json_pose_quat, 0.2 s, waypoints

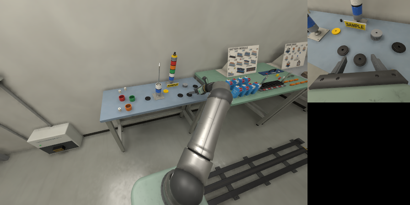R 656 -435 805, 69 33 -64, 43 -90 -1, 74. Base. Camera 12 128 1396, 70 -20 -69, -27 -96 0
{"arm": {"position": [0.656, -0.435, 0.805], "rotation": [0.098, -0.885, -0.197, -0.411], "gripper": 0.074}, "base": [0.000, 0.000, 0.000]}

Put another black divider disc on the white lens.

{"arm": {"position": [0.656, -0.439, 0.804], "rotation": [0.096, -0.885, -0.195, -0.412]}}
